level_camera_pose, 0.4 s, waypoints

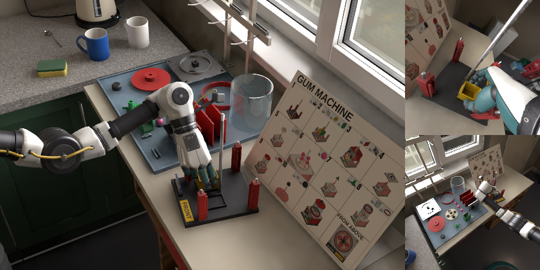R 12 918 879, 18 98 5, 26 0 -97, 39, tips 15 19 124, 24 73 125, 6 73 125, -10 42 56, -22 42 51. Base. Camera 969, 0 66 75, 100 0 0
R503730470518598505526500403039t500500500i500500500m500500500r500500500l500500500 B500500500

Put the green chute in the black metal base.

R503729470518598505526500403054t500493500i500508500m500509500r500499508l501497508
